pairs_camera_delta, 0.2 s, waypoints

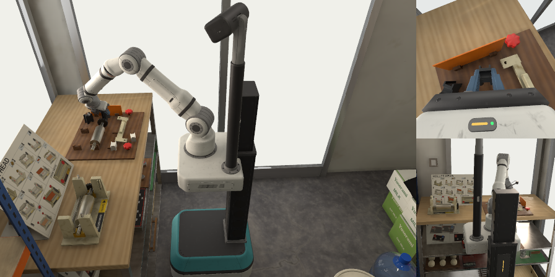R -581 -149 1827, 15 30 94, 96 16 -21, 24. Base. Camera 1099, 1 -78 -62

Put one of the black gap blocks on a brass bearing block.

position x=+2 y=-29 z=-31 rotation rx=+0.0 ry=-1.1 rz=-0.2 grip=-24 | base forward=+0 left=+0 turn_left=+0.0
